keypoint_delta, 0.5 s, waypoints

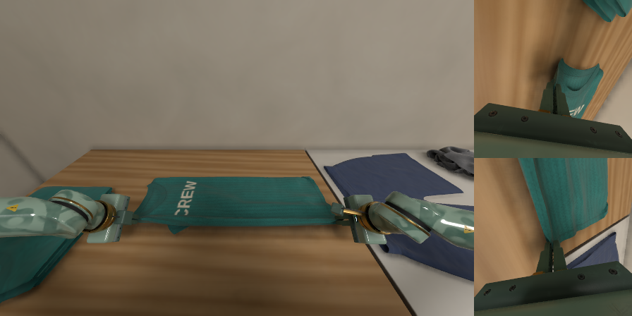R 318 438 303, -1 84 54, 0 -54 84, 4. L -319 436 304, 1 85 53, -1 -53 85, 4. Base. Head 0 34. Camera 475, 0 56 83, 100 0 0

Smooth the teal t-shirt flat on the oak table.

R500469531500504494500500502 L500469531500505494500499502 B500500500
